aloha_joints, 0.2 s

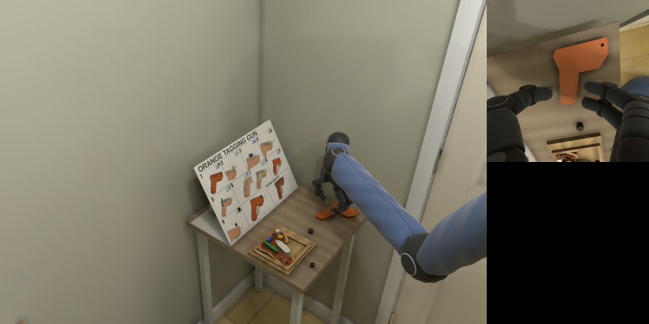R joints 13 20 46 73 32 -98 134, 511 -872 45, 1 1 -100, -81 58 0, 49, tips 0 -36 159, 15 35 161, -15 35 161. Torso joints 931. Base. Camera 372 378 1056, 30 -78 -56, -94 -35 -1
[0.235, 0.353, 0.808, 1.276, 0.563, -1.707, 2.341, 0.32, 0.000, -0.036, 0.159, 0.015, 0.035, 0.161, -0.015, 0.035, 0.161, 0.931, 0.000, 0.000, 0.000]

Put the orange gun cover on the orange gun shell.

[0.235, 0.350, 0.808, 1.271, 0.562, -1.698, 2.338, 0.32, 0.000, -0.036, 0.159, 0.015, 0.035, 0.161, -0.015, 0.035, 0.161, 0.931, 0.000, 0.000, 0.000]
